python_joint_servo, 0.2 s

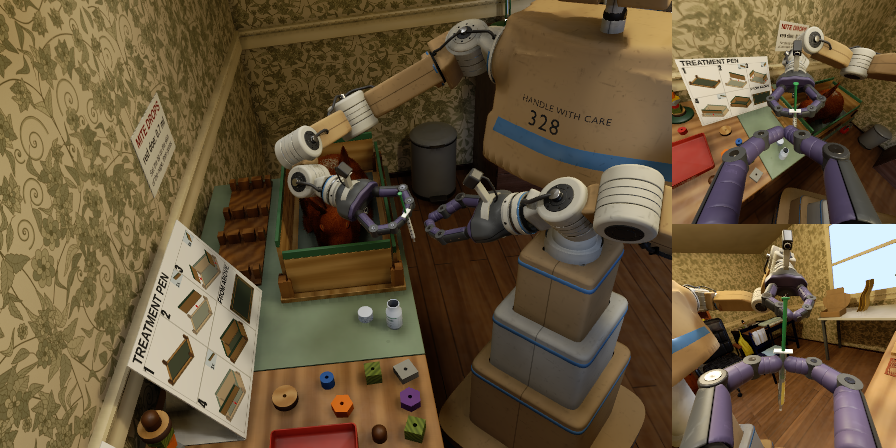R joints 58 39 -44 69 -71 53 133, 439 -133 394, -9 100 -2, 96 8 -28, 1, tips 0 -10 130, 0 7 131. L joints 72 9 -39 77 -75 1 165, 455 -66 430, 4 -89 -45, -95 -18 27, 0, tips 0 7 146, 0 -7 146. Torso joints 621. Base. Camera 1027 352 984, -52 -60 -61, -69 71 -12
right.servo_j([1.014, 0.677, -0.766, 1.203, -1.244, 0.923, 2.324])
right.gripper.move(0.001)
right.move_thumb(0.000, -0.010, 0.130)
right.move_index(0.000, 0.007, 0.131)
left.servo_j([1.252, 0.158, -0.687, 1.344, -1.310, 0.016, 2.882])
left.gripper.move(0.000)
left.move_thumb(0.000, 0.007, 0.146)
left.move_index(0.000, -0.007, 0.146)
torso.move(0.621)
base.move(0.000, 0.000, 0.000)

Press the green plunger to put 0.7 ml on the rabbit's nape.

right.servo_j([1.014, 0.674, -0.765, 1.203, -1.243, 0.920, 2.325])
right.gripper.move(0.000)
right.move_thumb(0.000, -0.004, 0.126)
right.move_index(0.000, -0.003, 0.124)
left.servo_j([1.251, 0.161, -0.685, 1.345, -1.311, 0.018, 2.882])
left.move_thumb(0.000, 0.004, 0.145)
left.move_index(0.000, -0.003, 0.145)
base.move(0.001, -0.041, -0.097)
